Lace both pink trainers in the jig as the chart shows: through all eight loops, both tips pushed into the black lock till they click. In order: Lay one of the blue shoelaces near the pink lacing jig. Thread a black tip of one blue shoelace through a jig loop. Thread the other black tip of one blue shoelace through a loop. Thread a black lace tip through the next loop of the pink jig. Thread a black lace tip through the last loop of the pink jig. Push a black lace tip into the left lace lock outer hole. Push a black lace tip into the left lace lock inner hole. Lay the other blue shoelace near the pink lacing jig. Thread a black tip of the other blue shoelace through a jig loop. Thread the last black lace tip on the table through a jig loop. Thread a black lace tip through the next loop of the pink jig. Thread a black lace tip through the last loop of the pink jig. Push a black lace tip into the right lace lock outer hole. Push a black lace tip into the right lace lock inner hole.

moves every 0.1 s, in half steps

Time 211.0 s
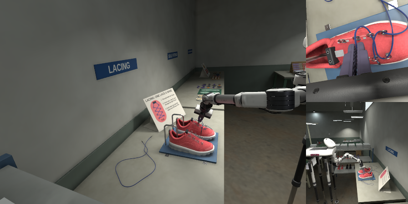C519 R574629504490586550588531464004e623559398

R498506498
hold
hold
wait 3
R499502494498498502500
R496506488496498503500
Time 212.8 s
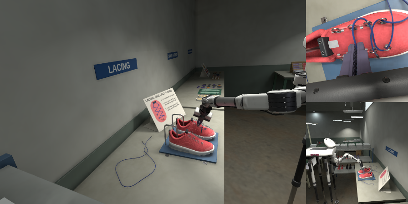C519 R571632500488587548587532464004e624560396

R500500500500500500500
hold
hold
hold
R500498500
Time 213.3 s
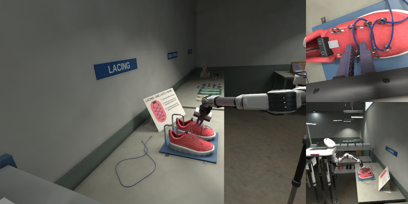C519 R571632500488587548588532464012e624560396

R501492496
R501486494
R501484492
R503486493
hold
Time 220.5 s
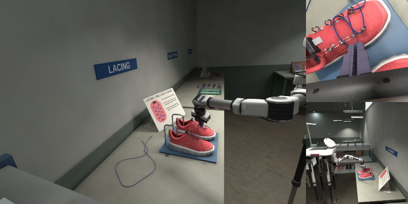C519 R573628488519590539564519425004e622567398

R504466512475582520500
R505470518479582519500
R505472518480580517500
R505474518482584517500
R505480519482586515500
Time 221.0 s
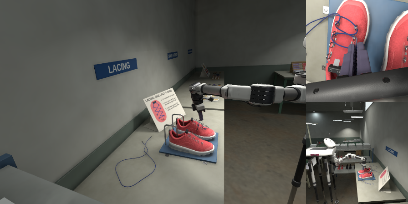C519 R574620492518598505493506400004e615557415

R503492518482588513500
R498504516483588511500
R496512515483584509500
R498516514485582506500
R498518514483582507500
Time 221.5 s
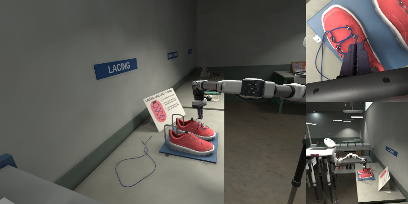C519 R574621496503598481425489435004e612553427

R496516513481584509500
R498514512482584513500
R498512510482580515500e504490497
R498512510482578517500
R498514510484574516500
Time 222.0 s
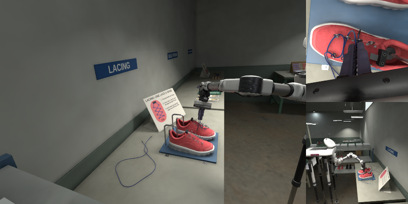C519 R573625499473592473404473505004e612551430

R499516508488556514500
R501518506493534509500
R501514506496516503500
R501510506
R501506504
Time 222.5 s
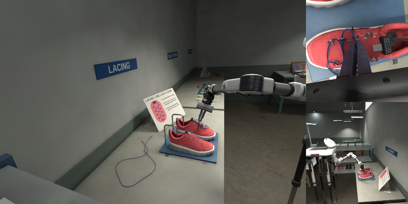C519 R573628501459588477412468535004e613550429

hold
hold
R501504504502500500500
R501508508
R502510512502500502500
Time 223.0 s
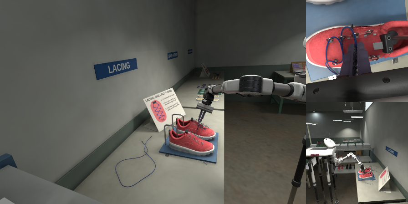C519 R573630502459589478412468534004e612551430

R502512516
R503510518
R502508514
R501506508
hold
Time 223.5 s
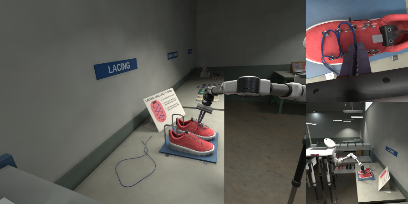C519 R574632506459589479412467534004e611552433

hold
hold
R500500500500502500510
R500500500500502500508
hold
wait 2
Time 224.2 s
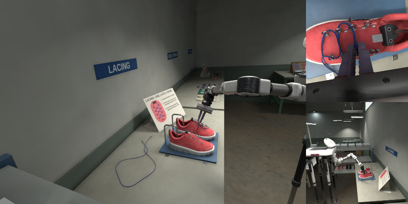C519 R574632506459589479412467535012e611552433

hold
R502496500
R506488501
R507484503
R507484503
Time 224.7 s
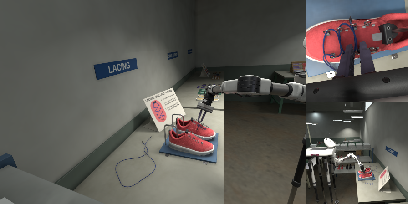C519 R575630506459589479412467535012e612551432

R505488503
hold
hold
hold
R504504512505496505507
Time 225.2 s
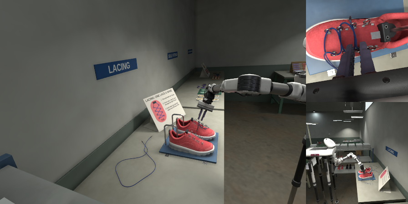C519 R575629506458589479412467535012e612550433

R506508525512494512500
R507512533514492516500
R504514530512492514500
R496520517507496509500
R490524503505498505500
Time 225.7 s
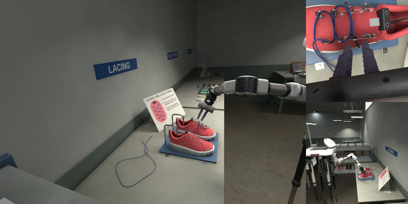C519 R576632513450585484415455526019e611553436

R488522498
R489516496
hold
hold
R500500500
R500500500500500500481
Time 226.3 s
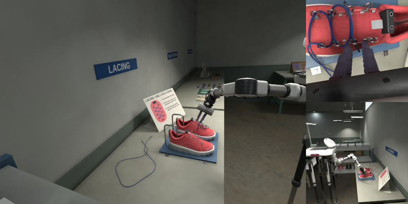C519 R574635512449585485415454525019e610555436

hold
hold
hold
hold
hold
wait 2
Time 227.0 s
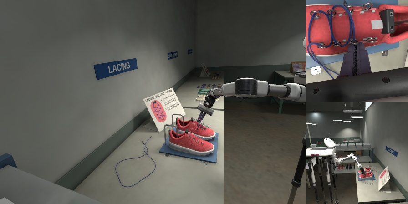C519 R574635512449585485415454525004e610555436

R503508508490504499500
R506514513477510497500
R510522515465514495500
R510524515457518496500
R510524513455518497500
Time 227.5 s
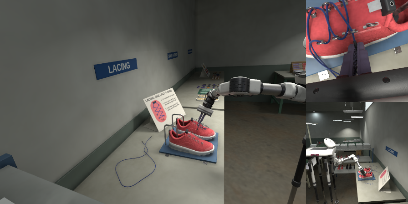C519 R576640515449580469418466546004e610556449

R510520511461514496510
R507512507477508497507
hold
hold
hold
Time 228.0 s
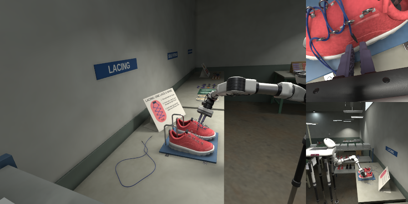C519 R577642516448576460420474554011e610558458

hold
hold
R497492494498500500500
R496482488496500501500
R498474484494500503500
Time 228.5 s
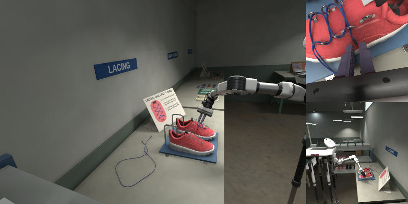C519 R576640515448575459420475554011e610556458

R500472484492500503500
R498474484492500503500
R498478486494500503500
R499486492
hold
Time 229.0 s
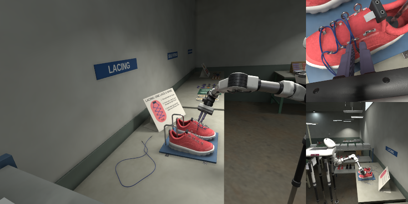C519 R576635512446572456421475556011e611552456

hold
hold
R498506498498490510500
R498510498495478519500
R498514498495476523500
R497516496497478521500
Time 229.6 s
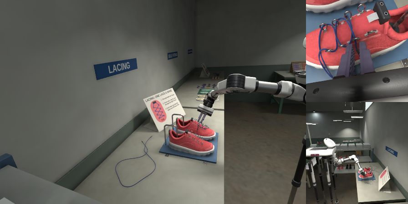C519 R576636511445565447418468547011e611555462

R495512493498486512500
R495506495
R497504496
hold
R498502498500500500489
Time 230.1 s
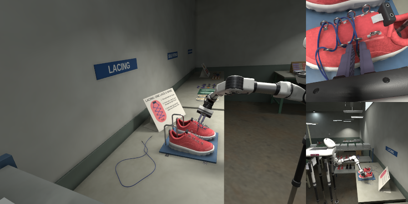C519 R575638510445561443417464542011e611558465

hold
hold
hold
hold
hold
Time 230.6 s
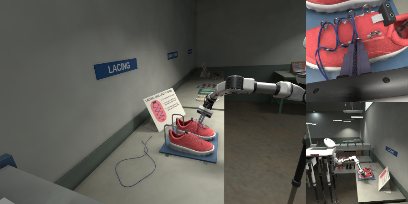C519 R575638510445561443417464542004e611558465

hold
hold
R502496502
R505486507506496497500
R508472511518484487500
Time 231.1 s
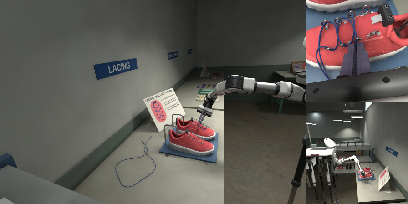C519 R576636511447564444415464539004e611557464

R508460515531470479500
R508452515544456471500
R507448517552446468500
R503450510552436472500
R500456502546430481500
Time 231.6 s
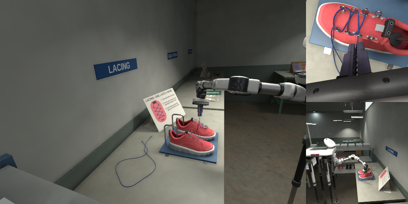C519 R577624514489592462403481483004e610555452

R495462493537422490500e496512446
R492466487530416496500
R491470483526412498500
R489472483524412498500
R487482484524408496500
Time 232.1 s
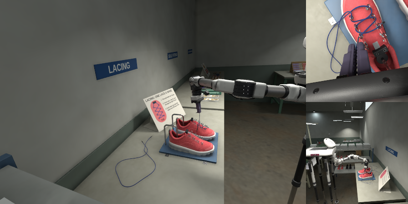C519 R575615511511599489444497417004e610557438

R488494486521406495500
R488508488519406493500
R487514492519410493500
R487518492519412493500
R487518492519412493500
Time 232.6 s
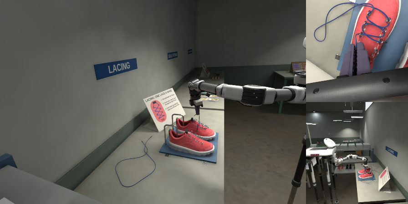C519 R572618508514597519523515404004e612561423

R489520494521412493500
R489518494524414496500
R489516494526416498500
R491516491526420500500
R493520493520438499500
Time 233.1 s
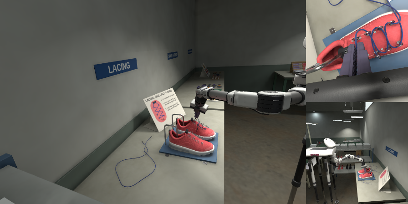C519 R569623506493590543581530451004e619564405

R495520495514460500500
R495518497506480501500e506514487
R495514495e501514496
R497506496500500500500e500504500
hold
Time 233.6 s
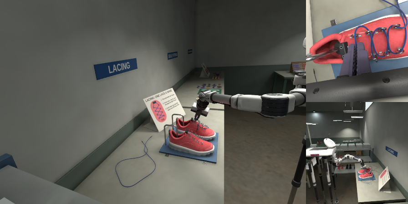C519 R568626505487588546587532463004e621566400

hold
hold
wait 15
R497504496
R495508495
R493512491
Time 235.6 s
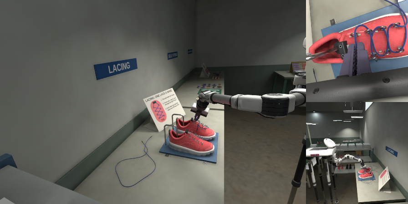C519 R567627505487588546587532463004e621566400

R490512487
R490512487
R492510489
hold
hold
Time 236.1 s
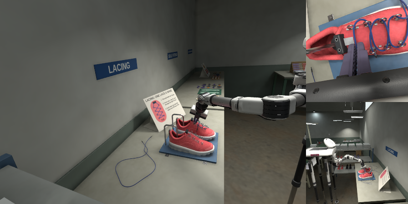C519 R565629502487588546587532463004e621568399

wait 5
R500500500500500500510
R500500500500500500508
hold
hold
hold
hold
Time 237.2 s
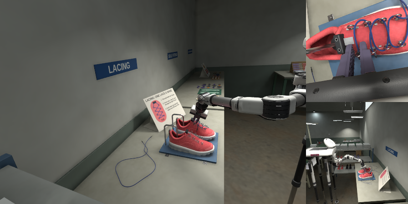C519 R565629502487588546587532463012e621568399

R500498498
R501490496
R503484493
R503484492
R501488494
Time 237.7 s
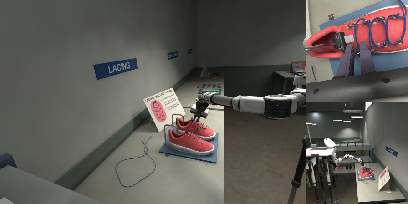C519 R566627501487588546587532463012e622566398

hold
hold
hold
R495504491503498504504
R491508481503498508500
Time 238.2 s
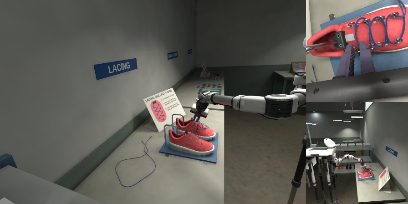C519 R566626500486588546587533463012e623566397

R486512474504498512500
R484514474504498512500
R486520488503498508500
R490524503501498504500
R494522511
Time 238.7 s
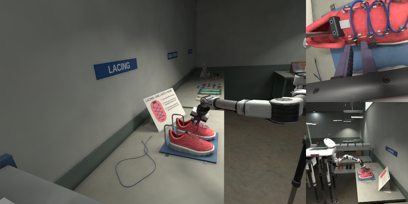C519 R562631496479585548585541466016e625569393

R496516511
hold
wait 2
R500500500500500500484
hold
hold
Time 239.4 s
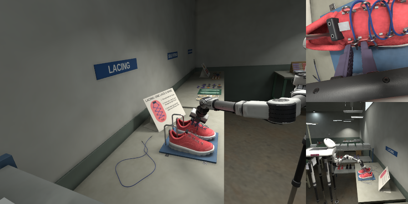C519 R562633497478585548585541466016e624570395

hold
hold
hold
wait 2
R497506494502500500500
R494512487504498497500
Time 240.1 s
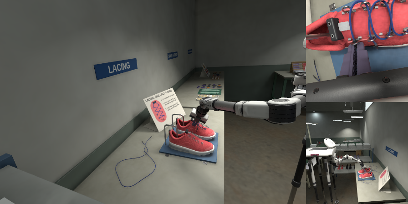C519 R561633497478585548585541466004e624570394

R493520483507496491500
R495526482510494486500
R496528484513492482500
R496528484513490482500
R496526486512490484500
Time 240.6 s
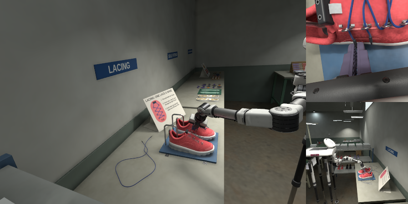C519 R560639493486582555591533475004e627579392

R496524488510492486510
R497516492505496491507
hold
R500502498500500500500
R500498500
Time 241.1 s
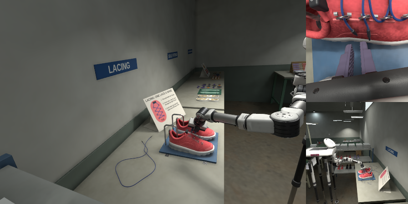C519 R559642491489580559594528479011e628583391

R503488493
R507478491502500500500
R519470495510500497500
R533468505517500493500
R538470511519500491500
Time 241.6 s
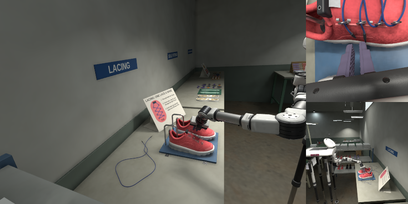C519 R563637490490577564594527481011e631584387

R536474513519500491500
R524486515513500494500
R510500515
R501506510
R501504504
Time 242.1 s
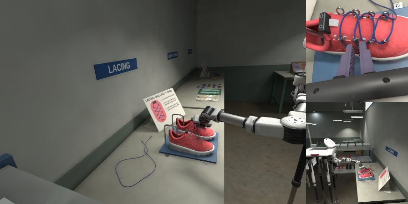C519 R569634494493571570595525484011e633587385

hold
hold
R498508502507510503500
R497516505513516508500
R497518508511514506500
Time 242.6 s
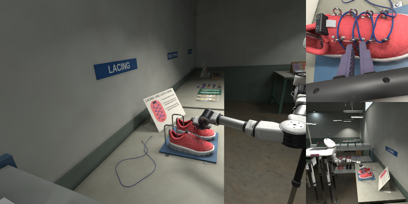C519 R568636494496566575593529479011e634592386

R497512508
R499506508
hold
hold
R500500500500500500489
hold
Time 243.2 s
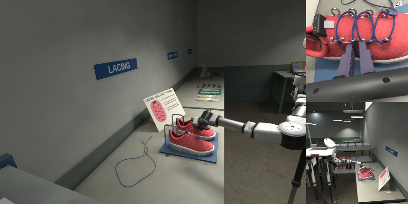C519 R568637495497566575593530477011e634594387

hold
hold
hold
hold
R499494496
R499486490496506503500
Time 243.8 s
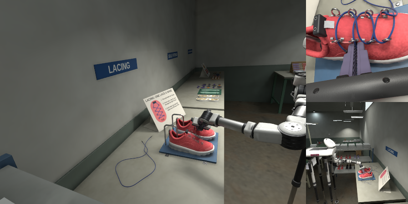C519 R568637495497566575593530477004e634594387

R498472486482520505500
R496462484467538509500
R495454482455554513500
R495450482450566516500
R497450490452572517500
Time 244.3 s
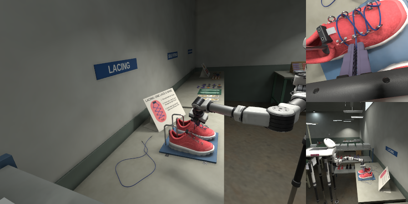C519 R567627491514585550574525437004e623576397

R500456500458578518500
R503464510468582519500
R504468516476586518500
R505470519480588517500
R505472519480590517500
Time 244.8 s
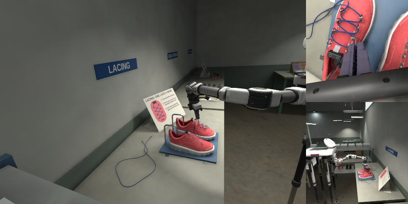C519 R568618493520597510506509401004e614561417

R505482519482592517500
R501494518482594513500
R498508516481592509500
R496514517481590509500
R498518514483588509500
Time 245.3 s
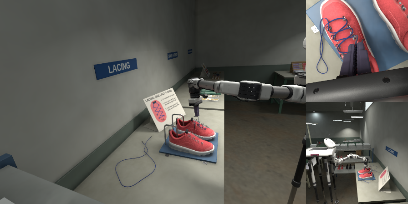C519 R568617498505598482430491429004e611556430

R498518514483588509500
R496516513481588511500
R496514513480586515500
R498512512481584519500e503488492
R500512512483580519500
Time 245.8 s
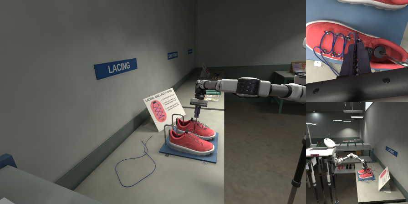C519 R567621502474593473404474502004e611553432

R499516510488562514500
R499520508493540509500
R499516506496518503500
R501512504498506500500
R501506504
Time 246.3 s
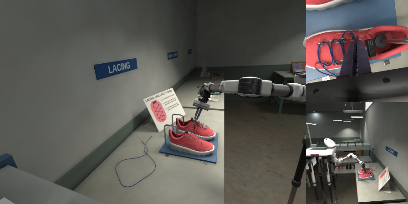C519 R567625503459589478412468535004e612553430

hold
hold
hold
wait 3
R501504506
R503508510
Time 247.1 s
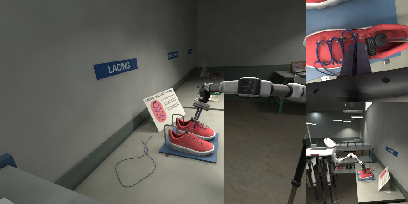C519 R567626504459589478412468535004e611553431

R504512514
R502512514
R500512514
R502510514
R501506508
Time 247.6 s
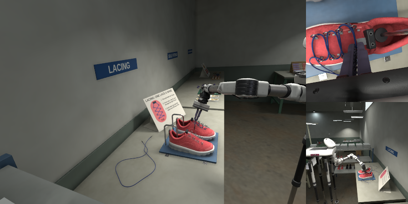C519 R568628508459589478412468535004e610555434

hold
hold
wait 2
R500500500500500500510
R500500500500500500508
hold
